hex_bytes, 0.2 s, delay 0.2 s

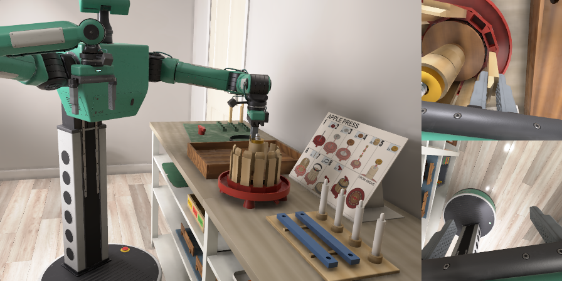R -323 209 1100, 0 100 0, -64 0 -77, 110. L 171 358 1358, -1 100 1, -4 -1 100, 13. Base. Camera 530, 1 26 97, 100 -5 0

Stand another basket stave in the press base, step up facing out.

8008008008008008000007F87FF875800800800FFC800800800
